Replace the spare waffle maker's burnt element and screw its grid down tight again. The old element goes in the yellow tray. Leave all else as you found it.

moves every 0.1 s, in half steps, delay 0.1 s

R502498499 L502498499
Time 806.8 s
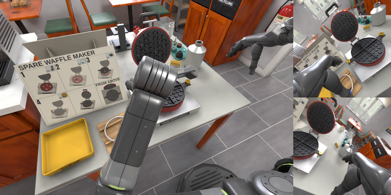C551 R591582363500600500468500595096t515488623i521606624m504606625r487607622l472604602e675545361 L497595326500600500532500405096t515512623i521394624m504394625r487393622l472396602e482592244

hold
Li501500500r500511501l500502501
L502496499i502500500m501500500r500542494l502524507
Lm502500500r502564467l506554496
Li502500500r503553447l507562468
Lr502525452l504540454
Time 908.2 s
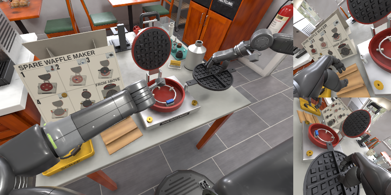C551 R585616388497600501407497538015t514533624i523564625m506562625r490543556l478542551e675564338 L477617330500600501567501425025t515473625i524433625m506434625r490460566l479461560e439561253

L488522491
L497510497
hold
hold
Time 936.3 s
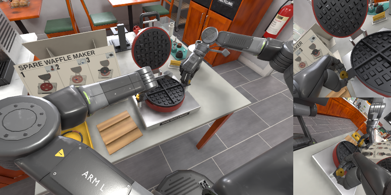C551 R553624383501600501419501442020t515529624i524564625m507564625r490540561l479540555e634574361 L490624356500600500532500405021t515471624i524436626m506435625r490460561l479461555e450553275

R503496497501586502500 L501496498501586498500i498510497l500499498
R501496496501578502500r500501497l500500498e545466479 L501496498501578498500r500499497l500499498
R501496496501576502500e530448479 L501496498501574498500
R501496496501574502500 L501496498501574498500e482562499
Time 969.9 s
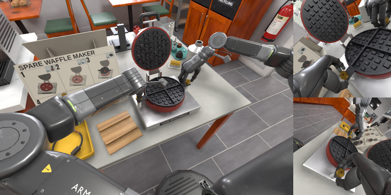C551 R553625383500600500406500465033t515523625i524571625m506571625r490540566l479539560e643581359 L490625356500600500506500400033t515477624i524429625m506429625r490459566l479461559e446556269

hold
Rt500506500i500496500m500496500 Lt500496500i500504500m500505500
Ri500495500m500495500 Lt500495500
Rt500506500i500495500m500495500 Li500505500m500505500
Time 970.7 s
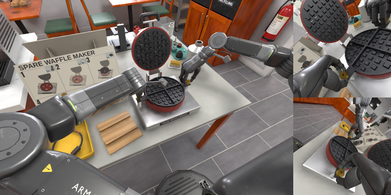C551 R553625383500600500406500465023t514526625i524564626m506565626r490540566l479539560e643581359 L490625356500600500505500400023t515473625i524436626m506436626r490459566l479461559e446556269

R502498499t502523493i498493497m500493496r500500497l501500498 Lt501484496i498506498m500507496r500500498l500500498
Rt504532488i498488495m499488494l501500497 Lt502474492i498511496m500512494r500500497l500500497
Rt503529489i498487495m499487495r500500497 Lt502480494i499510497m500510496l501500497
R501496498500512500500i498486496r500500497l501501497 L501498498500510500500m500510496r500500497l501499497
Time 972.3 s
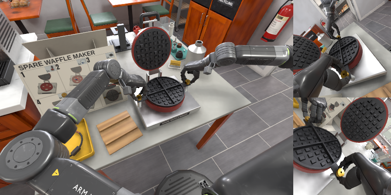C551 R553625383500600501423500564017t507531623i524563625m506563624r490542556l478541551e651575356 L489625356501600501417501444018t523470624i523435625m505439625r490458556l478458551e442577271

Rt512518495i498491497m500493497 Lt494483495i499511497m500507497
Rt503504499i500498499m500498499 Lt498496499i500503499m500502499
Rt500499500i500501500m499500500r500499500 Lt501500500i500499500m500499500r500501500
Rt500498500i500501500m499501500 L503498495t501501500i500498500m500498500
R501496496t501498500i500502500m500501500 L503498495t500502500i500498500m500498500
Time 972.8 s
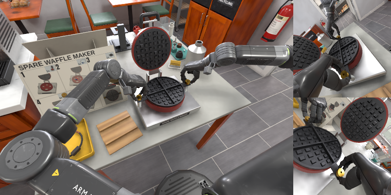C551 R553625383500600501423500564020t506529623i524565625m506564625r490542556l478541551e651575356 L490625356501600500417501444021t523471624i523434626m505438625r490458556l478458551e442577271

Rt501498500i500502500m500502500 L501498496499502502500t500502500i500497500m500498500
Rt503492500i500507500m500506500r500499502l500499501 Lt498506500i500494500m501492500r500501502l500501501
Rt505488500i499512500m500514499r500499504l500499503 Lt495511500i500489500m501485499r500501504l501503503
Rt506490501i499510500m501512500l501497504 Lt494510500i500492500m502486499r500501507l500502505
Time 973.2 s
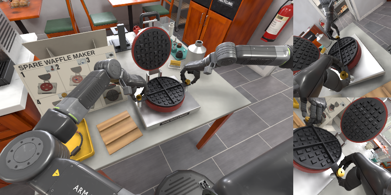C551 R553625382500600501423500564029t508525623i524569625m506569625r490541557l478541551e651574356 L490625355500600500416500445030t522475624i523429626m505432626r490459557l478459551e442577272

Rt505494501m501506500r500500506l501499506 Lt495507500m501493500
Rr500500505l500500504 Lt497503500r500501504l500500502
Rr500500504l500500503 Lt498501500m500502501r500500502l501500502
Rt501500500r500500502l500500502 Lr500500502
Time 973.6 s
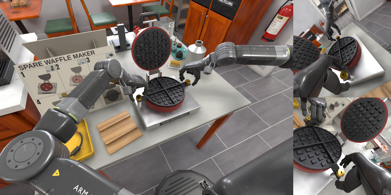C551 R553625383500600500423500564046t514516624i523577625m506578625r490540564l478540557e651575356 L490625356500600500416500445047t516484624i523422626m506421625r490460563l478461556e442577272

Rr500500502 Lm500501500r500500502
Rl501500502 Lr500500502l500500502
R501496498
R501490498 L502490499l500500502
R501472498 L501472498
R507452496500498500500 L498452491
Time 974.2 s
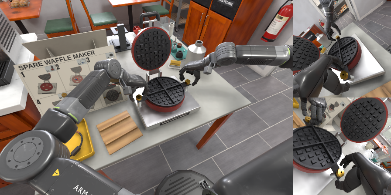C551 R553625383500600500423500564046t515516624i523577625m506577625r490540566l479539560e651574356 L490624356500600500416500445047t515484624i523422626m506423625r490460566l479461559e442577272

R525434490500494500500 L490434475500498500500
R550428482500488500500 L480428451500494500500
R577438473500480500500 L467438423500492500500
R598452466500476500500 L457452406500490500500
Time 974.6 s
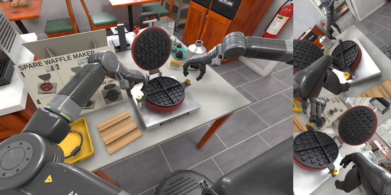C551 R558614381500600500421500561046t515516624i523578625m506577625r490540566l479539560e655571353 L488613351500600500417500444047t515484624i523422626m506423625r490460566l479461559e441573268

R605460463500474500500 L454460401500490500500e475492398
R595464467498476499500 L458466408498492499500
R575472474498480499500 L466472427498494499500
R552480483498486499500 L476480450498494499500
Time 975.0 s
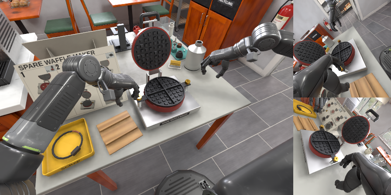C551 R577605375500600501412499547046t515516624i523578625m506577625r490540566l479539560e672573342 L479605333500600501421500439047t515484624i523422626m506423625r490460566l479461559e436571248

R527490493 L488490476
hold
hold
hold
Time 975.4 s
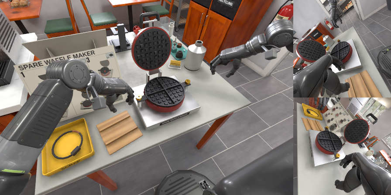C551 R584603373500600500409500542046t515516624i523578625m506577625r490540566l479539560e677574338 L476603327500600500423500437047t515484624i523422626m506423625r490460566l479461559e435572241

hold
hold
hold
hold
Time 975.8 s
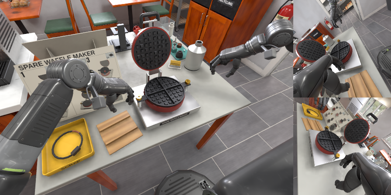C551 R584603373500600500409500542046t515516624i523578625m506577625r490540566l479539560e677574338 L476603327500600500423500437047t515484624i523422626m506423625r490460566l479461559e435572242

hold
hold
hold
hold
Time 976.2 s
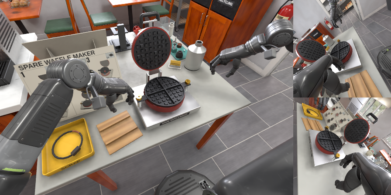C551 R584603373500600500409500542046t515516624i523578625m506577625r490540566l479539560e677574338 L476603327500600500423500437047t515484624i523422626m506423625r490460566l479461559e435572242

done
